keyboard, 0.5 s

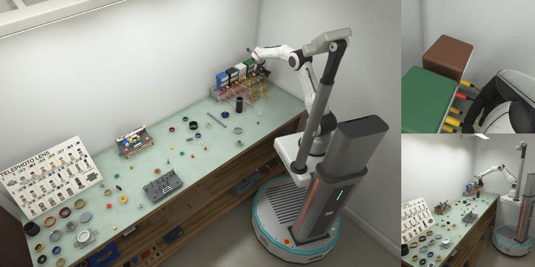R 351 1184 1725, -30 94 15, 83 18 53, 0, tips 24 57 155, 27 76 157, 9 62 105, -14 57 94, -30 55 84. Base. Camera 2110, -5 72 69, 100 7 0

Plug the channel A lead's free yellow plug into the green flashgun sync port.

> a4 r1 w6 middle 0 0 -3 ring 0 0 -3 little -1 1 -2
